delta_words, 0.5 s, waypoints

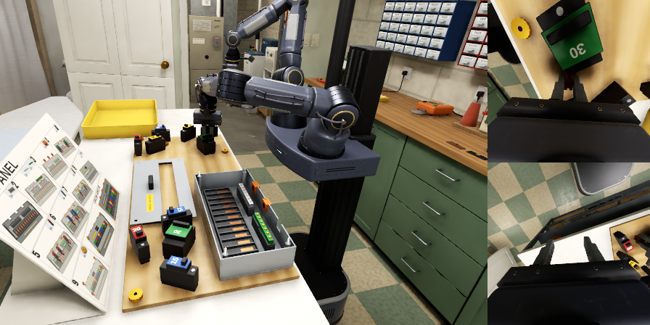R -38 350 1452, 1 100 0, 0 0 -100, 58. L -122 500 1178, 1 100 1, -100 1 1, 16. Base. Camera 532, 3 45 89, 100 -6 0

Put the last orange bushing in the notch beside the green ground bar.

L right 1 up 41 near 1 tipaway 0 close 16 B500500500
